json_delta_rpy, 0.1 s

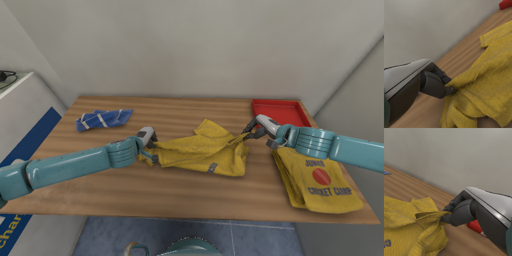R 491 -202 123, 19 43 -89, 98 0 21, 0, tips 15 39 125, 22 49 125, 4 46 125. L 507 160 36, 22 -10 -97, -97 5 -23, 0, tips 16 -38 125, 22 -51 126, 5 -46 124. Base. Head 0 50. Camera 138 0 580, 64 0 -77, 0 -100 0

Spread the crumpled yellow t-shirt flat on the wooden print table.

{"left": {"position": {"x": -5.6, "y": 0.0, "z": -0.3}, "rotation": {"roll": 0.0, "pitch": 0.7, "yaw": 0.0}}}
